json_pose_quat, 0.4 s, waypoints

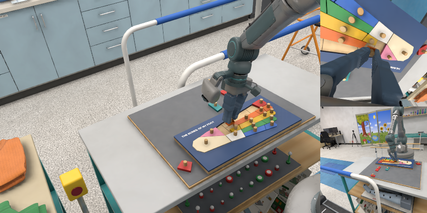R 461 22 866, -2 22 -97, -8 97 22, 11. Base. Camera -133 571 1508, 73 -36 -58, -51 -85 -11
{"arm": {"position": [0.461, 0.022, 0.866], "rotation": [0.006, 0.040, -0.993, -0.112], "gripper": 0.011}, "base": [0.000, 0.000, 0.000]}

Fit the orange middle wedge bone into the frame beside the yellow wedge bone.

{"arm": {"position": [0.459, 0.022, 0.857], "rotation": [0.002, 0.040, -0.993, -0.112], "gripper": 0.009}}
